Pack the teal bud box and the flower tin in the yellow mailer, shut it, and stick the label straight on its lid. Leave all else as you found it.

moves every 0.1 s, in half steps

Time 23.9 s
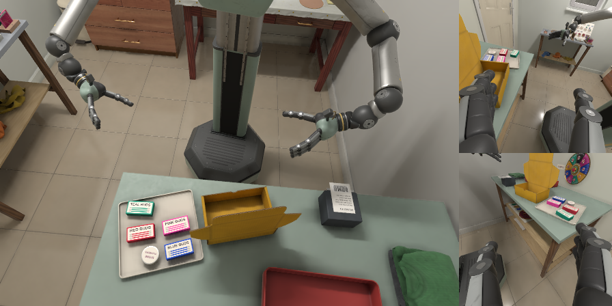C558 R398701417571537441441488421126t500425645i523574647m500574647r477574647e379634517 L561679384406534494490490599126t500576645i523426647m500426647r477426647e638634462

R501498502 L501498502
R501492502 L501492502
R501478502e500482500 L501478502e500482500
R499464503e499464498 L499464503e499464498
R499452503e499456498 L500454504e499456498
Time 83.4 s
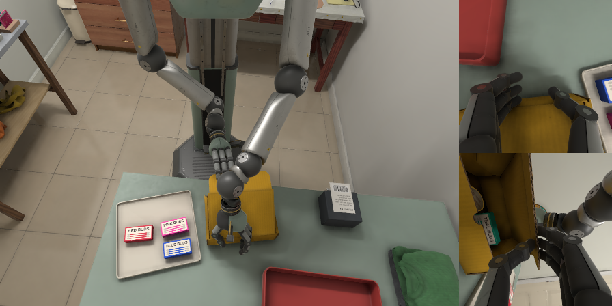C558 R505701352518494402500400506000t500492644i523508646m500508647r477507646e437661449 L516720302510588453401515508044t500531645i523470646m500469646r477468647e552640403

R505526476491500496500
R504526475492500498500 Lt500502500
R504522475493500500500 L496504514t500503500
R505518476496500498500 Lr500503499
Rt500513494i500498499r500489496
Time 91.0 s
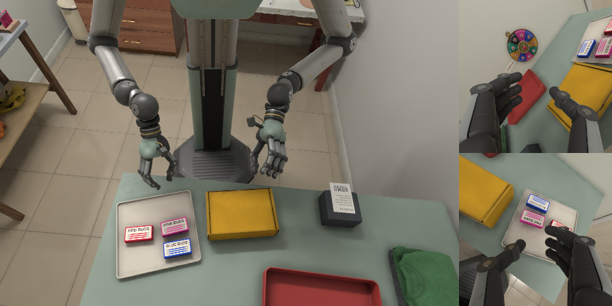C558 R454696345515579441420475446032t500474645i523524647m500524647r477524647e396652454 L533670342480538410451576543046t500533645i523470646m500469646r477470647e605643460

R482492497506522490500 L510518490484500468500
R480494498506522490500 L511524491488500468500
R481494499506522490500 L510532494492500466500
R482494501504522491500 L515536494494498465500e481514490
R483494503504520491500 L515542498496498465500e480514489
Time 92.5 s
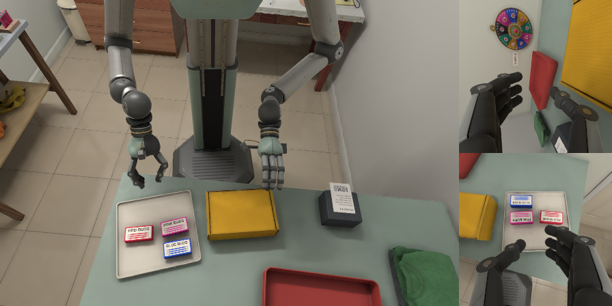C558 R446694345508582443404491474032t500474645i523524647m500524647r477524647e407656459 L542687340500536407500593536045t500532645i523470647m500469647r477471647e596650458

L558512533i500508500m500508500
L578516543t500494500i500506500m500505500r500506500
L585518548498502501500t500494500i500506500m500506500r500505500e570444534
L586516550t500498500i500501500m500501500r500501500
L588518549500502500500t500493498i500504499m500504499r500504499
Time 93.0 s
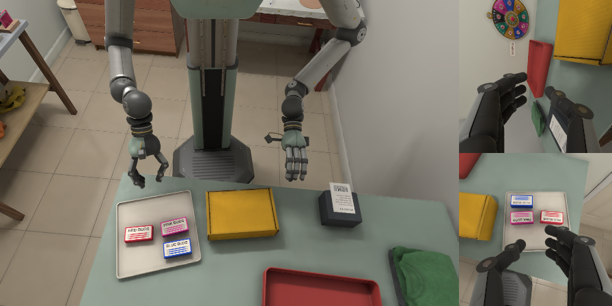C558 R446694345508582443404491474032t500474645i523524647m500524647r477524647e407656459 L564692352499536407500593536031t500525645i523477647m500477647r477478647e612637467

L587518547t500498500i500502500m500502500r500501500
L587518547499502498500t500495498i500503499m500502499r500503499
L589520551499504498500t500490497i500505499m500505499r500506499
L586520550t500499500i500501500m500501500r500501500
L588518549500502500500t500502501i500499500r500499500
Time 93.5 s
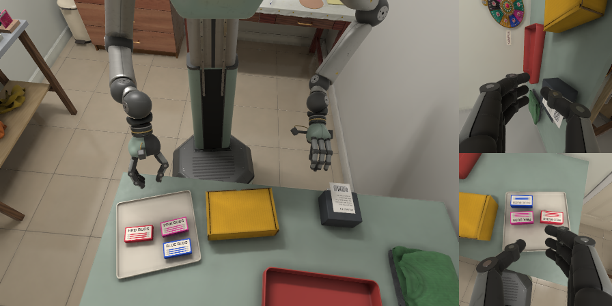C558 R446694345508582443404491474032t500474645i523524647m500524647r477524647e407656459 L589697365496536407501593536020t500518643i523482646m500480646r477482646e625621474

L588518549i500498501e528452505
L585518548500502500500
L582518547
L577518546
L559512535500500500500
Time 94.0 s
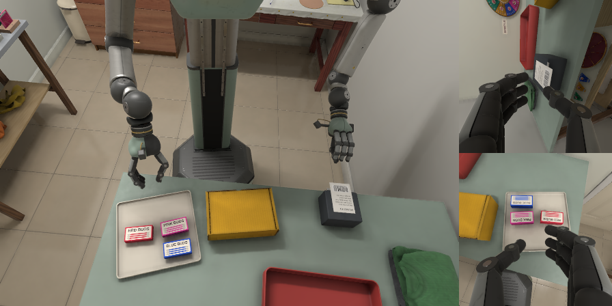C558 R446694345508582443404491474032t500474645i523524647m500524647r477524647e407657459 L610702376495536407502593536024t500522645i523480647m500480646r477480646e630611476

L538506522
L518502511
hold
hold
hold
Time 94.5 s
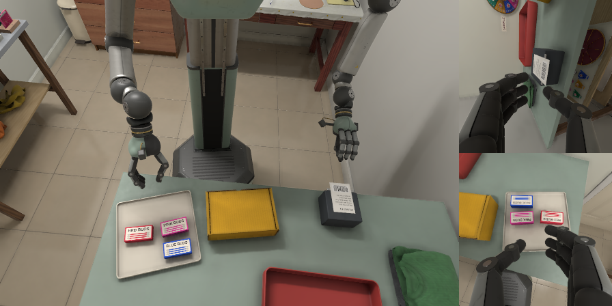C558 R446694345508582443404491474032t500474645i523524647m500524647r477524647e407657459 L616703379495536407502593536024t500522645i523480647m500480646r477480646e630610476

hold
hold
hold
L497498502
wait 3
L499514494t500497500i500503499m500503500r500502500
L498530485t500496499m500502500
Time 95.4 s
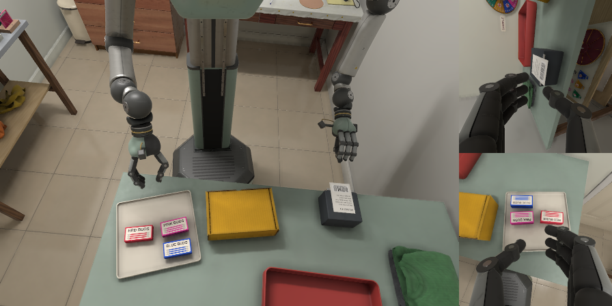C558 R446694345508582443404491474032t500474645i523524647m500524647r477524647e407657459 L616706378495536407502593536022t500521645i523481646m500481646r477481646e630611476

L496542477t500499500i500502500m500501500r500501500
L497548474t500499500
L497546471t500492498i500504499m500504499r500504499
L497536470t500500501i500501500m500501500r500501500
L497522470t500496499i500503499m500502499r500502499
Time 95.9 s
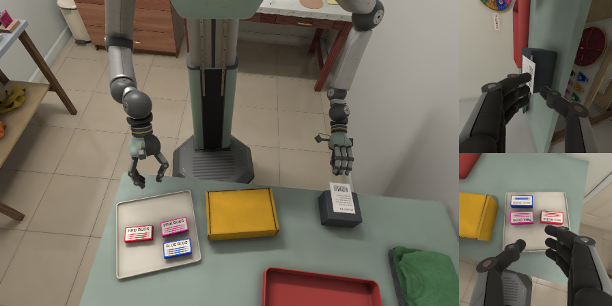C558 R446694345508582443404491474032t500474645i523524647m500524647r477524647e407657459 L615717369495536407501593535016t500517644i523484646m500483646r477483646e623624474

L497510470t500503501i500499501m500499501r500499501
L497502470
L497500471
L498500473
L496500477
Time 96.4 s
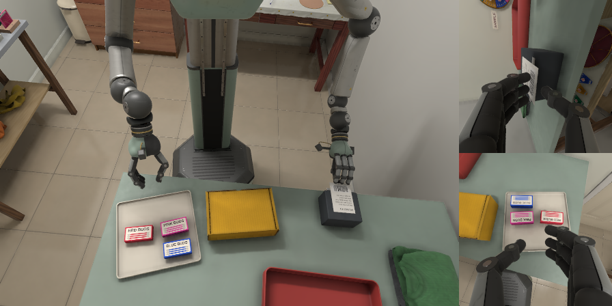C558 R446694345508582443404491474032t500474645i523524647m500524647r477524647e407657459 L615718362495536407502593536019t500518645i523483647m500482647r477482647e620628470

L497498486
hold
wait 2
Lt500499501i500502500m500502500r500502500
Lt500496501i500506500m500506500r500505500
Lt500495500r500505500
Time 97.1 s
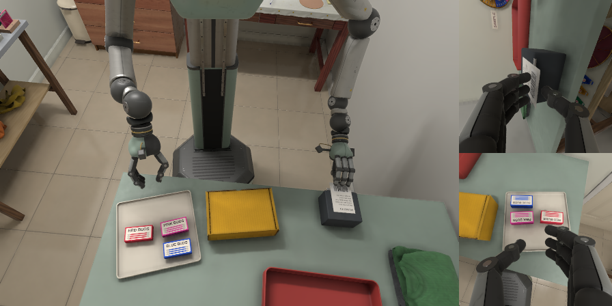C558 R446694345508582443404491474032t500474645i523524647m500524647r477524647e407657459 L615718360495536407501593536017t500518645i523484647m500484647r477484647e620629469

Lt500494500i500506500m500506500r500506500
Lt500494500i500506500m500506500r500506500
Lt500494500i500506500m500506500r500506500
Lt500494500i500506500m500506500r500506500
Lt500494500m500505500r500506500
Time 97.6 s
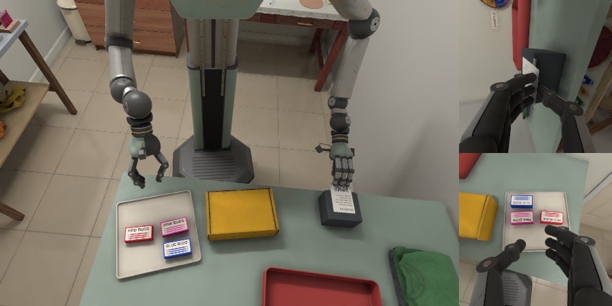C558 R446694345508582443404491474032t500474645i523524647m500524647r477524647e407657459 L615718360495536407501593536001t500510645i523493647m500492647r477492647e620629469

L497496502t500497499i500502499m500502499r500502499
L498484504t500494497i500504498m500503498r500503498
L498470508t500491495i500505497m500504497r500504497
L498464513
L499456514t500492496i500505498m500507497r500504498
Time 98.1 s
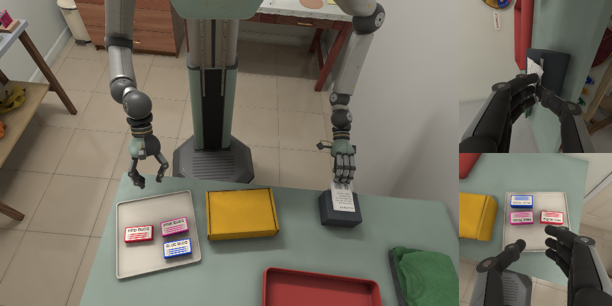C558 R446694345508582443404491474032t500474645i523524647m500524647r477524647e407657459 L615713361495536407501593536000t500507644i523496646m500493647r477495645e623624470

L500450516t500493497m500507498r500503499e530454504
L501444518t500494498
L500442521i500501500
L498434524t500495498m500508497
L489434525
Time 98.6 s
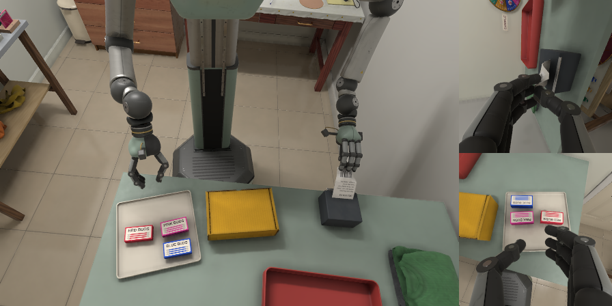C558 R446694345508582443404491474032t500474645i523524647m500524647r477524647e407657459 L615700366495536407502593536000t500506644i523499645m500492647r477498645e631609472

L478438517
L457454502
L438470485
L427484473499498498500
L422492469
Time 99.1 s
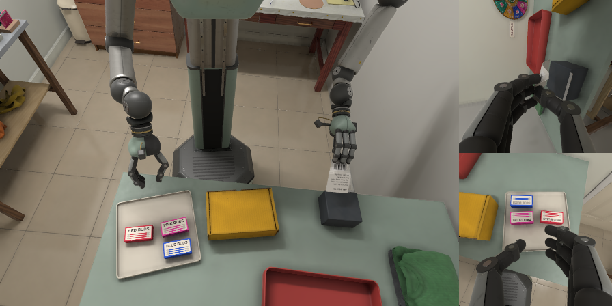C558 R446694345508582443404491474032t500474645i523524647m500524647r477524647e407657459 L605688366495536407502593536000t500506644i523499645m500492647r477498644e633605472

L419494468
L419494468498498501500
L418496469
L418496469500498500500
L419496468e461562481
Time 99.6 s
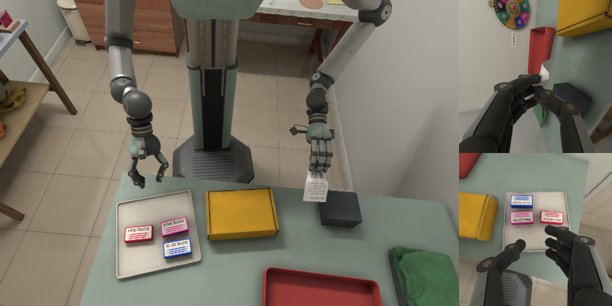C558 R446694345508582443404491474032t500474645i523524647m500524647r477524647e407657459 L580687356498535407501594535000t500506644i523499645m500492647r477498644e625622471

L422496469500498500500e459558477
L419496468
L419496468500498500500m500509496
L419496468
L420496470500498500500
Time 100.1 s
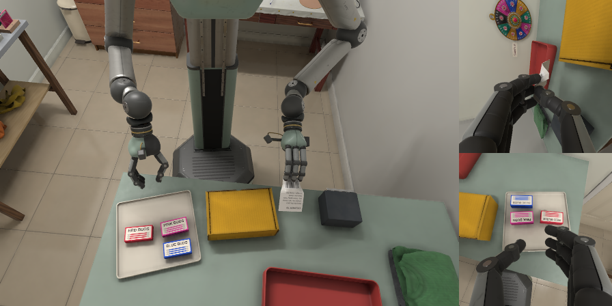C558 R446694345508582443404491474032t500474645i523524647m500524647r477524647e407656459 L558687346499536407500593536000t500506644i523499645m500493647r477498644e611639465

L420496470
L425496469500498500500
L440496476
L457496485e466520476
L480498493
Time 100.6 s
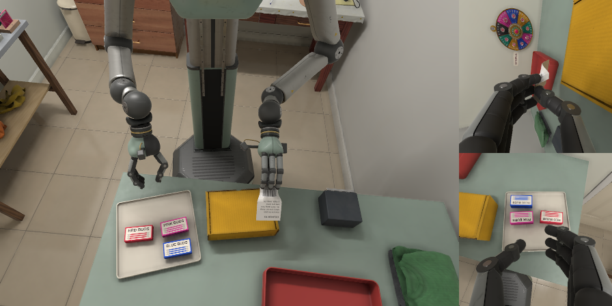C558 R446694345508582443404491474032t500474645i523524647m500524647r477524647e407656459 L540686339500536407500593536000t500506644i523499645m500493647r477498644e595650458

L495498499
hold
hold
hold
hold
hold
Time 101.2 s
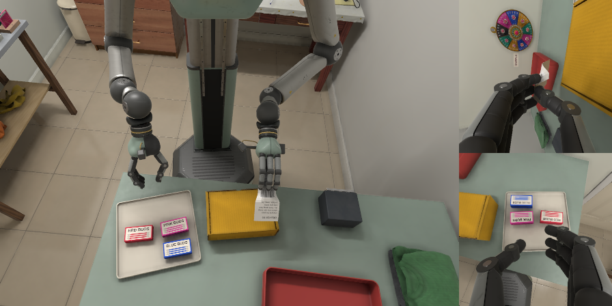C558 R446694345508582443404491474032t500474645i523524647m500524647r477524647e407656459 L540686339500536407500593536000t500506644i523499645m500493647r477498644e595650457

L504500502
hold
hold
L499498503
hold
R509500499500498500500 L489504501500498500500
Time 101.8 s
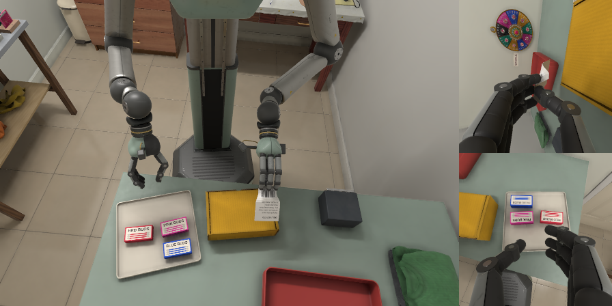C558 R446694345508582443404491474032t500474645i523524647m500524647r477524647e407656459 L540687339500536407500593536000t500506644i523499645m500493647r477498644e595650458

R527502491501494502500 L475512501500496500500
R550506483500486504500 L456524500497494499500
R574508476500480504500 L442532496496492500500
R590510472500478504500 L436538497496490500500
R595510469501476506500e524506424 L444542500497490499500
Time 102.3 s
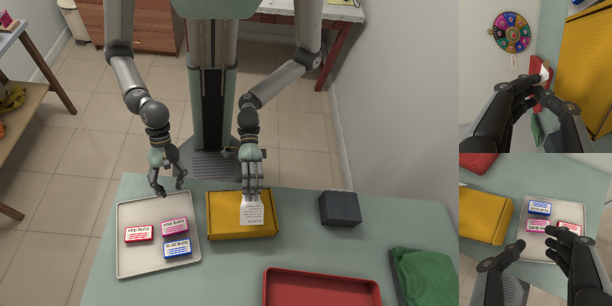C558 R465696338514583445410488459032t500474645i523524647m500524647r477524647e410658448 L526695338507533406497594533000t500506644i523499645m500493647r477498644e578657456

R598510469501474506500 L462542501497494499500
R600510470501474506500 L480540502
R600508470501476506500 L497538506
R600508470500476504500 L501536511
R600510470500474504500 L499532514e495500499
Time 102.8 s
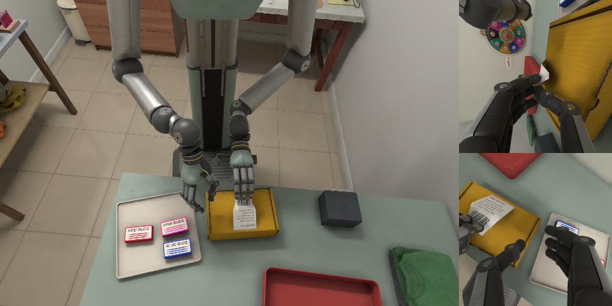C558 R492700329521584451423484439032t500474645i523524647m500524647r477524647e421658428 L522706339508532406497595532000t500506644i523499645m500493647r477498644e569660455

R599510468501474506500 L497528518t500496499m500510496
R595510469501476506500 L498526517
R596510470500474504500e562474432 L497526515
R591510473500476504500 L498518513
R573512479500482504500
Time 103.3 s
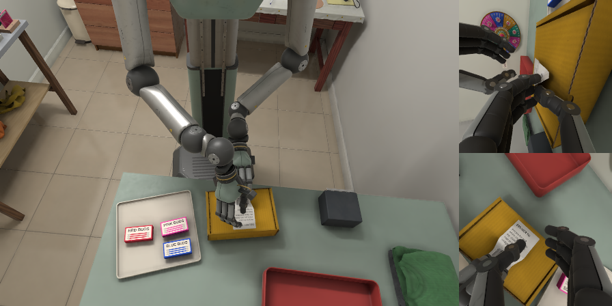C558 R515703321527586457438481424032t500474645i523524647m500524647r477524647e438652410 L522712342508532406497595532000t500507645i523500645m500493647r477498644e567660456

R553520495499486503500
R528534512500492500500
R507542521
R500542521
R496538514
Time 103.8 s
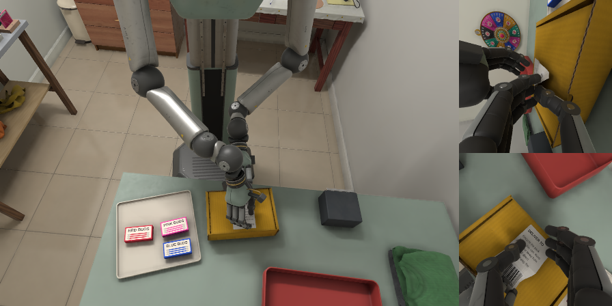C558 R523713322528587459444480420032t500474645i523524647m500524647r477524647e443650408 L522712342508532406497595532000t500507645i523500645m500493647r477498644e567660456

R498532508
R498518501
hold
hold
R498510504 L500496500i500501500m500508497
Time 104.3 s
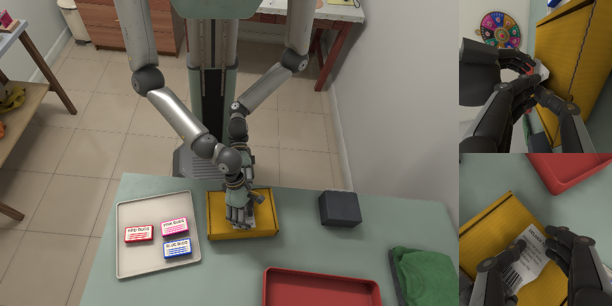C558 R523717323529586458444480420031t500476644i523524647m500524647r477524647e443651408 L522712342508532406497595532000t500507645i523499645m500493647r477498644e567660456

R498514504t500498501 L500494500t500499499m500503499
L501494502t500501500i500499500m500499500
L501494502r500499500
Rt500497502 L501494502i500498500m500499500r500498500
Rt500496502 L499494503t500500499i500498500m500498500
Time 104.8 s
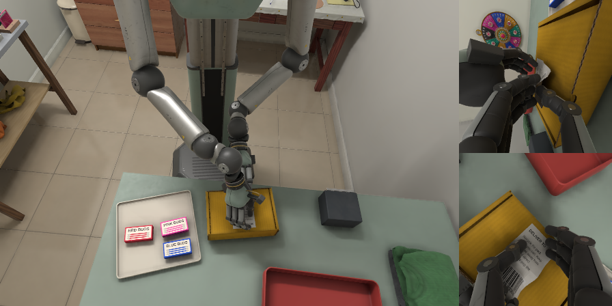C558 R523717323529586458444480420030t500476644i523524647m500524647r477524646e443650408 L522711342508532406497595532000t500510646i523499645m500492647r477497644e567660456

Lt500502499i500496500m500496500r500496500
Rt500495502 L499496505t500506499i500491501m500493500r500492501
L500496507t500510499i500487502m500491500r500488502
Rt500494502 L499498510t500510498i500487501r500488502
L500498512t500507498i500491501r500488502
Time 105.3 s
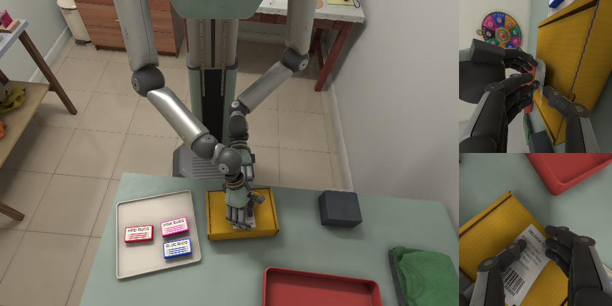C558 R523717323529586458443480420031t500476645i523524647m500524647r477523646e443650408 L522711343508532406497595532021t500522646i523486646m500483647r477487645e568660457

Rt500494501r500501501 L499496514t500504498r500489502
Rt500494501 L499496514t500501498m500499499r500490501
Rr500504502 L496498514t500498498r500492501
Rr500505502 L497500515t500496498
Rt500497501r500506502 L496500516t500494498
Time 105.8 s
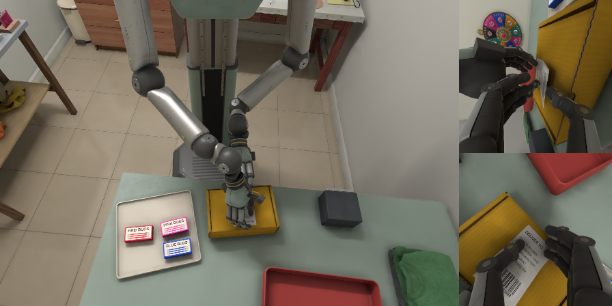C558 R523717323529586459444481420034t500472645i523524647m500524647r477521645e443651408 L522711345509532406497595531027t500527645i523483647m500482646r477477647e568660459

L495498519t500492498r500498501
R497514499r500507503 L494498522t500493499r500503500
Rt500499501r500507503 L498498517t500497501r500506500
Rr500508503 L499500514
Rt500499500 L501500509
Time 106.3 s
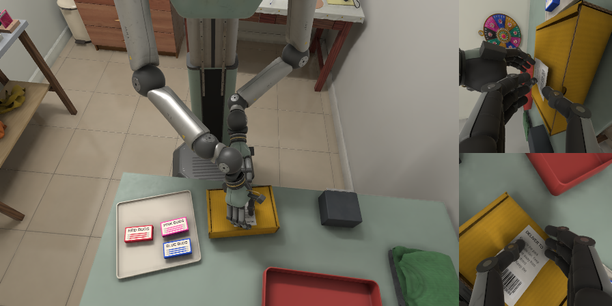C558 R524717323529586458444480420033t500473645i523524647m500524647r477523646e444650408 L521711350508532406497595532020t500520644i523483647m500482646r477481647e568660462

hold
Rr500507502 L500500500
Rt500499500r500507502
hold
hold
hold
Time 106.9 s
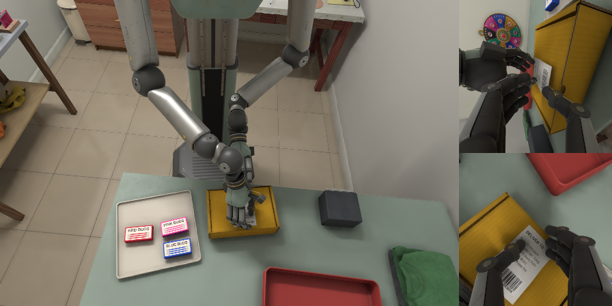C558 R524717323528586458444480420033t500474645i523524647m500524647r477524646e444650408 L521711350508532406497595532020t500520645i523483647m500482646r477482647e569660462

L499500498
hold
hold
hold
R494500501t500499500 L514494508
R492490502 L532490516
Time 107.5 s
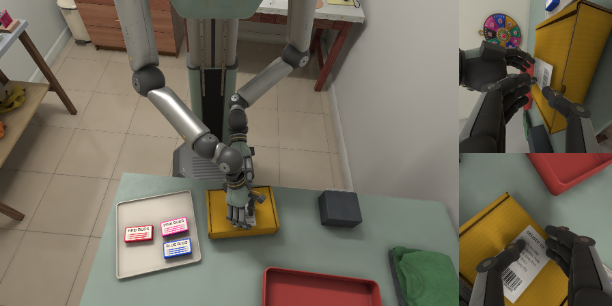C558 R523717323528586458444480420033t500474645i523524647m500524647r477526647e444650408 L522710351508532406497595532020t500520645i523483647m500482646r477482647e570660462

R496480509 L554482527e557486518
R499476519t500501500r500497499 L569476536e572478526
R497484532r500495499 L579474542e578470531
R495496540r500495498 L582474543e578464531
R495508535 L580474539e576460528
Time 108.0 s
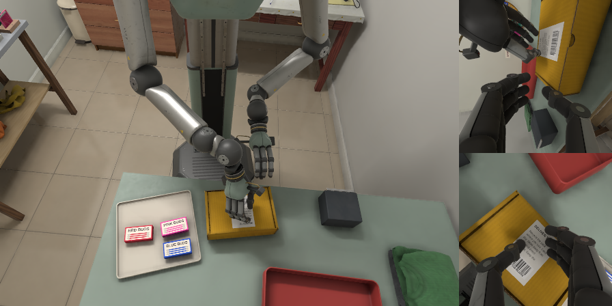C558 R523714329528586459444480420032t500474645i523524647m500524647r477526647e440653412 L542705360508532406497595532020t500520645i523483647m500482646r477482647e589653470

R496516521r500498499 L570478534
R498520508r500499500 L553484525
R499520503e498496492 L535490517
R498510501 L517492509
R495504503
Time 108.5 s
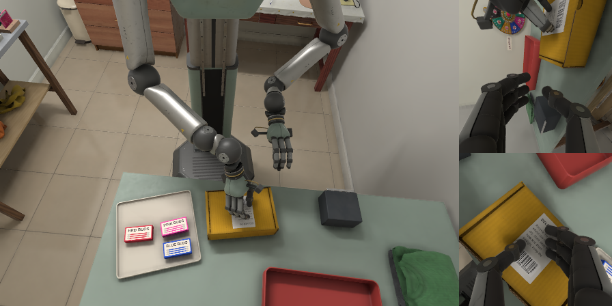C558 R523717332528586458444480420032t500474645i523524647m500524647r477524646e438653413 L555701366508532406497595532020t500520645i523483647m500482646r477482647e601645475

R496492505
R495480507
R498476520
R495486535
R494500538
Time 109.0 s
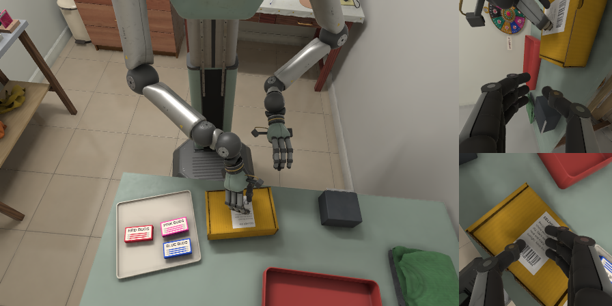C558 R522714335529586459444480420032t500474645i523524647m500524647r477524647e436655416 L555701365508532406497595532020t500520645i523483647m500482646r477482647e601645475

R494512533
R496520521
R498522508 L498500501
R498514501
hold
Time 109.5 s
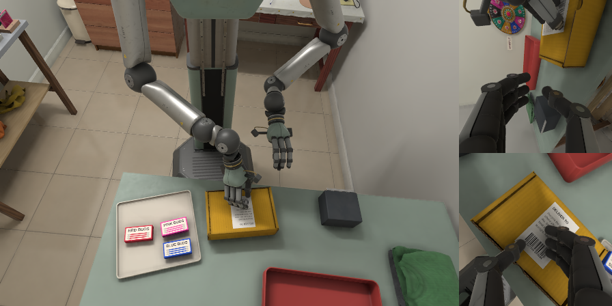C558 R522717340528586458444480420032t500474645i523524647m500524647r477524646e434655418 L555701366508532406497595532020t500520645i523483647m500482646r477482647e601645475

hold
hold
R497490502t500498500i500502500m500502500r500502501 L503494505t500502500i500497500m500498500r500498500
R497470502t500494500i500505500m500505500r500507501 L507488508t500506500i500494500m500494500r500495500
R492446502t500491500i500509500m500509500r500509500 L510486510t500509500i500491500m500491500r500491500
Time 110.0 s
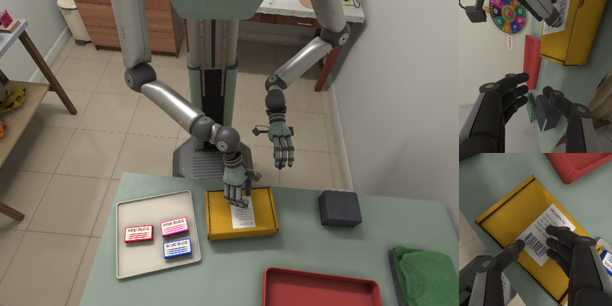C558 R521713340528587459444480420038t500472645i523527647m500527647r477527647e434656418 L556700367508532406497595532026t500523645i523479647m500479646r477479647e602644476

R483432503t500489500i500511500m500511500r500511500e492502507 L512484514t500511500i500489500m500489500r500489500
R465424504t500490500i500510500m500510500r500509500 L513480515t500512500i500488500m500488500r500488500
R452420504 L514480517t500512500i500488500m500488500r500488500
R447422505 L513482515t500509500i500491500
R449428504 L511484512t500506500
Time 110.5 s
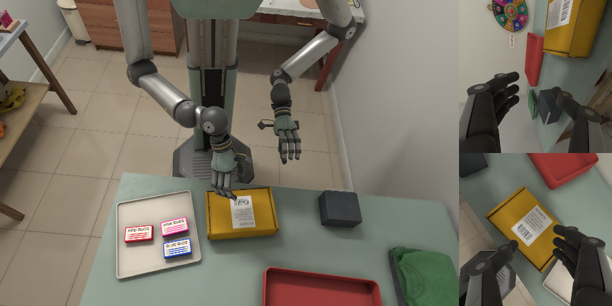C558 R513695341529586459444480420058t500461645i523538647m500537647r477537647e434658426 L560695370508532406497595532054t500536645i523465647m500464646r477464647e607640478

R460444502 L509486508
R474464503 L507490508
R487480501 L503494505
hold
hold
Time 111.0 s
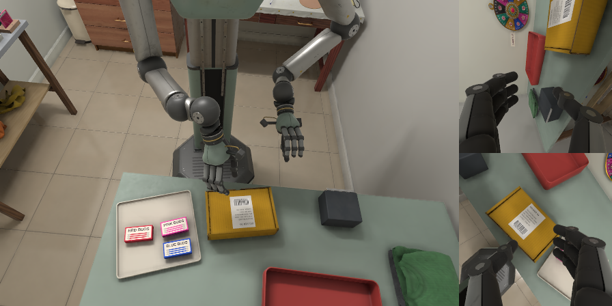C558 R507686341529587459444481419060t500461645i523538647m500538647r477538647e440660432 L562693371508532406497595532059t500539645i523462647m500463646r477463647e609638479

hold
R497500502498500501500
hold
R499498503 L498498504
hold
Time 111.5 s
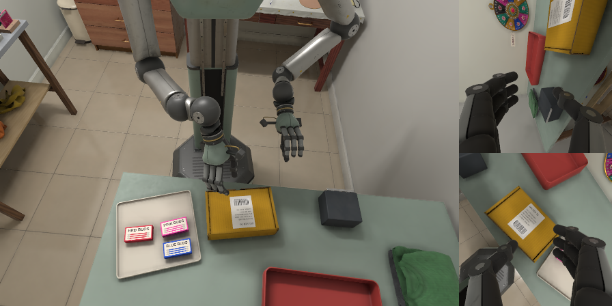C558 R507686341528586458444480420060t500461645i523538647m500538647r477538647e439660432 L562693372508532406497595532059t500539645i523462647m500463646r477463647e609638479

L498498504
hold
hold
hold
hold
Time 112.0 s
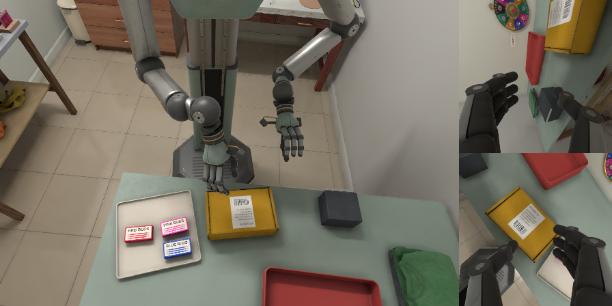C558 R507686341528586458444480420060t500461645i523538647m500538647r477538647e439660432 L562693372508532406497595532059t500539645i523462647m500463646r477463647e609638479

hold
hold
hold
hold
hold
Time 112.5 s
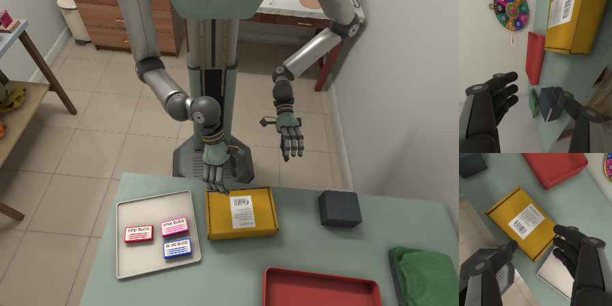C558 R507686341528586458444480420060t500461645i523538647m500538647r477538647e439660432 L562693372508532406497595532059t500539645i523462647m500463646r477463647e609638479

done
